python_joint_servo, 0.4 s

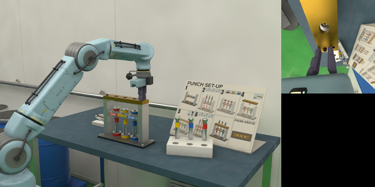R joints 13 38 7 60 -34 99 49, 658 -106 227, 0 0 -100, 100 6 0, 18. Torso joints 376. Base. Camera -463 -901 497, 80 58 -18, 59 -81 0
arm.servo_j([0.235, 0.665, 0.121, 1.042, -0.602, 1.725, 0.850])
arm.gripper.move(0.018)
torso.move(0.376)
base.move(0.000, 0.000, 0.000)

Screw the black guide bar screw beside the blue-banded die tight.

arm.servo_j([0.303, 0.661, 0.277, 1.069, -0.699, 1.723, 0.051])
